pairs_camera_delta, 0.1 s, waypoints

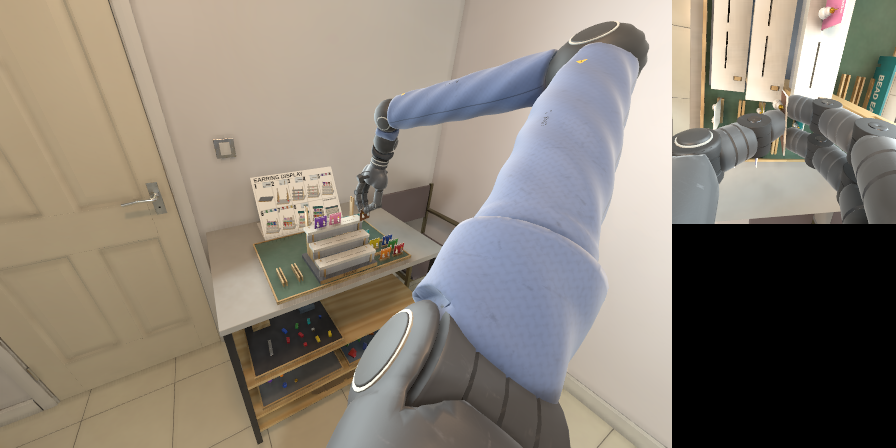R 114 -63 990, -18 78 60, -53 -59 61, 0, tips 0 -8 175, 15 9 177, -15 9 178. Base. Head -62 28. Camera 653, 0 -88 -48

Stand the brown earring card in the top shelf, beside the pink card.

position x=-53 y=-13 z=+0 rotation rx=+4.3 ry=-1.2 rz=-2.5 grip=+1 thumb thumb_x=+0 thumb_y=+25 thumb_z=-14 index index_x=+0 index_y=-20 index_z=-10 middle middle_x=+0 middle_y=-21 middle_z=-10 | base forward=+0 left=+0 turn_left=+0.0 | head pan=+1.0 tilt=+0.4
